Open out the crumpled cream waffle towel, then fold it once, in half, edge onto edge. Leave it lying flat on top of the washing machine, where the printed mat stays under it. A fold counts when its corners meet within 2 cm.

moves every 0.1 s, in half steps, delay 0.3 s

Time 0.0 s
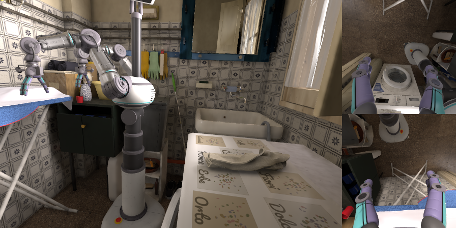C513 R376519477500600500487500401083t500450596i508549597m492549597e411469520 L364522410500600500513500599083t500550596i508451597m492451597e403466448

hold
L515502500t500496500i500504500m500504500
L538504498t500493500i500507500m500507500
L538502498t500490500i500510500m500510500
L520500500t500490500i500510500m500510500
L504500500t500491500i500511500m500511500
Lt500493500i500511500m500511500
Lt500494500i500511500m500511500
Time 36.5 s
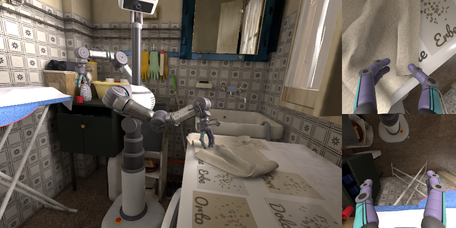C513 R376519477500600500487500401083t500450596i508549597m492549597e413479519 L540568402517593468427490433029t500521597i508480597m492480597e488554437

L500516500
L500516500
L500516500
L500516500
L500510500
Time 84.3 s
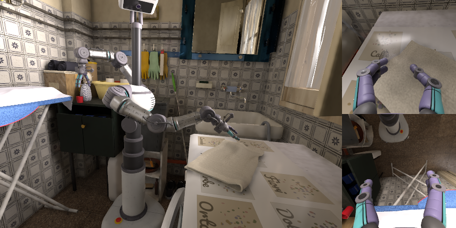C513 R376519477500600500487500401083t500450596i508549597m492549597e413479519 L578564421583556502492515401036t500524596i508477597m492477597e489549424

L497524503
L497520503
L497520503
L497518503
L497516503
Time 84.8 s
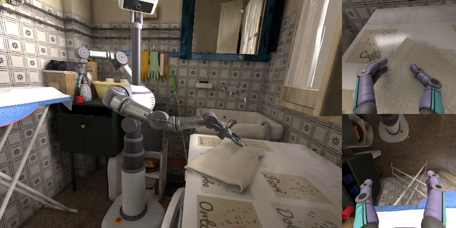C513 R376519477500600500487500401083t500450596i508549597m492549597e413479519 L579571420583556501491515402036t500524596i508477597m492477597e489551425

L497514503
L498510504
hold
hold
hold
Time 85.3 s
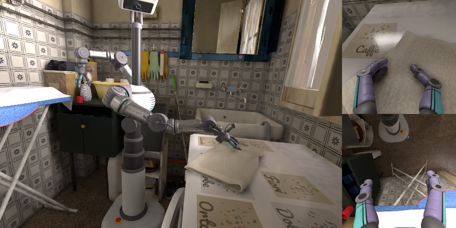C513 R376519477500600500487500401083t500450596i508549597m492549597e413479519 L579574420583556501491515402036t500524596i508477597m492477597e488553425

L497486503t500497500i500503500m500503500
L494468504t500496499i500504499
L491460507500500500500t500487497i500510498m500510498
L485462515500496500500t500479492i500516495m500516495
L470468535498488504500t500481493i500516495m500516495e487520490
L464480544497484507500t500508503i500494502m500494502
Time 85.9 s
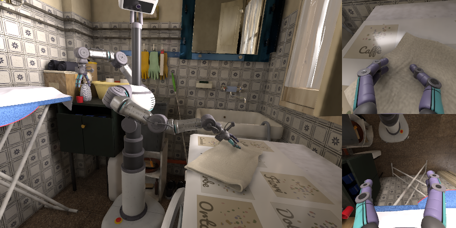C513 R376519477500600500487500401083t500450596i508549597m492549597e413479519 L578570421583556501491515402030t500521596i508480597m492479597e487554425

L480492526498490506500
Li500489503m500489503
hold
L500500500
L498500510515500506500
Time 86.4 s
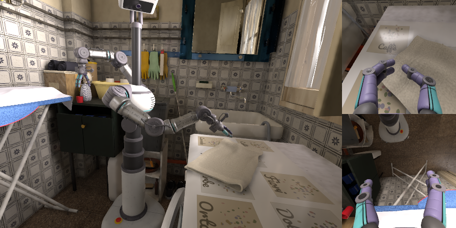C513 R376519477500600500487500401083t500450596i508549597m492549597e413479519 L572564428580559507499513401021t500516595i508484596m492484597e485557424

L496500524534498512500
L493500532545498517500
L493500532547498518500
L495506526536498513500
L496516516518498508500
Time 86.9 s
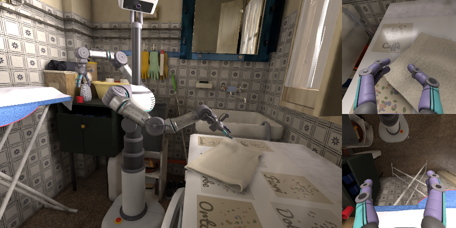C513 R376519477500600500487500401083t500450596i508549597m492549597e413479519 L571565432577562518498529404028t500520596i508481597m492481597e486556425

L496522509507500503500
L498522506
L498522504
L498520504
L498516504
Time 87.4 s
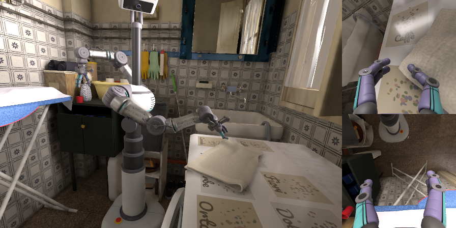C513 R376519477500600500487500401083t500450596i508549597m492549597e413479519 L570569437571562533496550414028t500520596i508481597m492481597e486557427

L498514504
L498512506
L495508507
L495506507t500501500
L497504507t500502500
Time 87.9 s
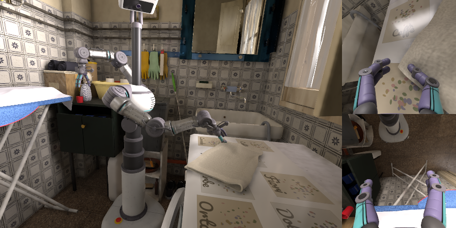C513 R376519477500600500487500401083t500450596i508549597m492549597e413479519 L569573438571562532496550413027t500519596i508481597m492481597e485559428

L497504507
Lt500503501
Lt500504501
hold
Lt500504501
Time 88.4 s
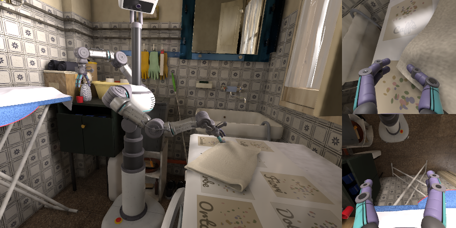C513 R376519477500600500487500401083t500450596i508549597m492549597e413479519 L568574440571562532496550413026t500518595i508481597m492481597e484561429

Lt500505501e499498491
hold
L500502500t500505501e499496482
L499490502t500510501i500496500m500496500e501494481
L499470502t500514501i500493500m500493500e505490489
L498456506498502499500t500518499i500490500m500490500
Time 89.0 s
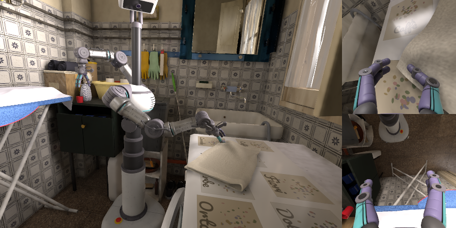C513 R376519477500600500487500401083t500450596i508549597m492549597e413479519 L568573440571562532496550413027t500519596i508481597m492481597e484560426

L493454512494504498500t500509499i500492500m500492500
L487462531486512498500t500501500
L481474551474524500500t500496500
L479482561468530498500
L477484564467532497500
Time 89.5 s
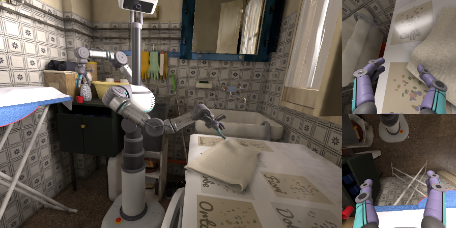C513 R376519477500600500487500401083t500450596i508549597m492549597e413479519 L567564443573564525492545411053t500535596i508471597m492471597e485559426

L475486565465532496500
L475486565465530496500
L477486566467530497500e513468557
L479486556468528498500e515458547
L487492531481518499500
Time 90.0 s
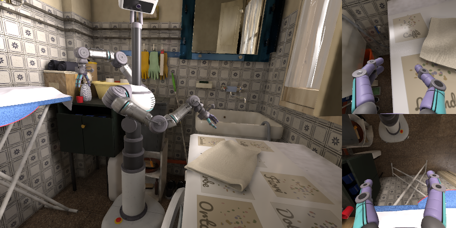C513 R376519477500600500487500401083t500450596i508549597m492549597e413479519 L560559460576563482466516407050t500531596i508470597m492470597e486558441

L496498509494506500500
hold
hold
hold
hold
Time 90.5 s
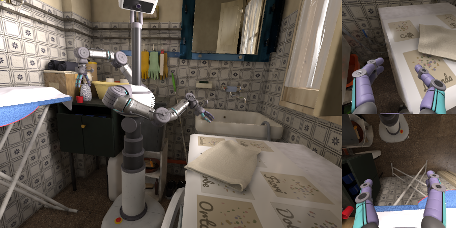C513 R376519477500600500487500401083t500450596i508549597m492549597e413479519 L557558468573557463453503412050t500531596i508470597m492470597e488552448

hold
hold
hold
hold
hold
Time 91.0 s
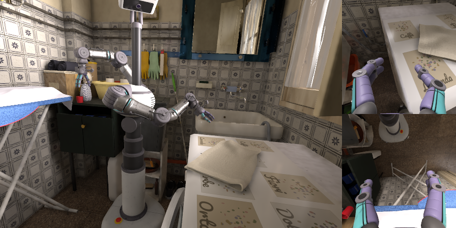C513 R376519477500600500487500401083t500450596i508549597m492549597e413479519 L557558468573558463453503412050t500531596i508470597m492470597e488552448

hold
hold
hold
hold
hold
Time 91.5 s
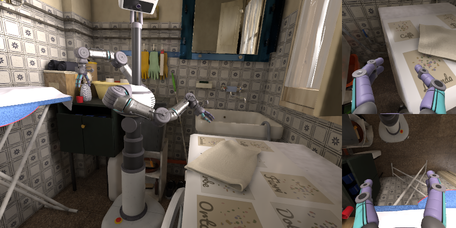C513 R376519477500600500487500401083t500450596i508549597m492549597e413479519 L557558468573558463453503412050t500531596i508470597m492470597e488552448

done
